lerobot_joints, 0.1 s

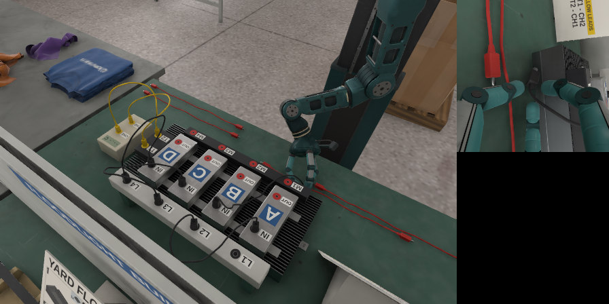R joints 50 -16 91 34 -103 -47, 319 5 33, 73 46 -50, 68 -51 53, 26, tips 0 -22 152, 19 11 152, -19 11 152. Torso joints 811. Base. Camera 911 99 769, -56 -37 -74, -57 82 3
{"j1.pos": 49.5, "j2.pos": -16.4, "j3.pos": 91.0, "j4.pos": 33.5, "j5.pos": -103.3, "j6.pos": -46.8, "grip.pos": 18, "thumb_x.pos": 0.0, "thumb_y.pos": -21.6, "thumb_z.pos": 152.3, "index_x.pos": 18.5, "index_y.pos": 10.7, "index_z.pos": 152.0, "middle_x.pos": -18.5, "middle_y.pos": 10.7, "middle_z.pos": 152.1, "t1.pos": 810.9, "forward.pos": 0.0, "left.pos": 0.0, "turn_left.pos": 0.0}

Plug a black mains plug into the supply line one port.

{"j1.pos": 47.8, "j2.pos": -15.7, "j3.pos": 90.8, "j4.pos": 32.8, "j5.pos": -103.0, "j6.pos": -47.2, "grip.pos": 18, "thumb_x.pos": 0.0, "thumb_y.pos": -21.8, "thumb_z.pos": 152.3, "index_x.pos": 18.8, "index_y.pos": 10.8, "index_z.pos": 152.2, "middle_x.pos": -18.8, "middle_y.pos": 10.8, "middle_z.pos": 152.2, "t1.pos": 810.9, "forward.pos": 0.0, "left.pos": 0.0, "turn_left.pos": 0.0}
